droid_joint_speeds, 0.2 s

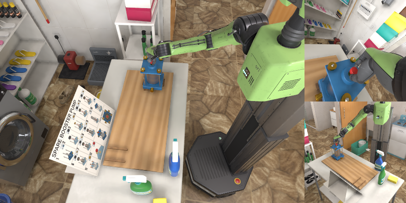R joints -1 42 109 -97 79, 422 -469 231, 3 -11 -99, 28 -95 11, 12, tips 16 28 124, 16 65 125, 7 45 63, -11 43 55. Torso joints 909. Base. Camera 536 421 1169, -5 -54 -84, -98 20 -7

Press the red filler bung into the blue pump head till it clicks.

[0.02, -0.02, -0.01, 0.02, -0.05, 1.00, 0.000, 0.000, 0.000, 0.000, 0.000, 0.000, 0.000, 0.000, 0.000, 0.000, 0.000, 0.000, 0.000, 0.000, 0.000, 0.00]
